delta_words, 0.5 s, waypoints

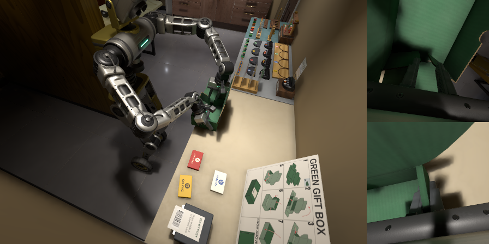R 166 726 554, 55 81 -20, -35 0 -94, 9. L 190 680 742, -16 98 6, -96 -17 24, 32. Base. Camera 1574, 1 78 63, 100 -2 0

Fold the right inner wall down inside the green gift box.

R left 1 down 29 near 1 tipleft 1 close 2 L left 1 down 10 away 1 tipleft 1 close 1 B500500500
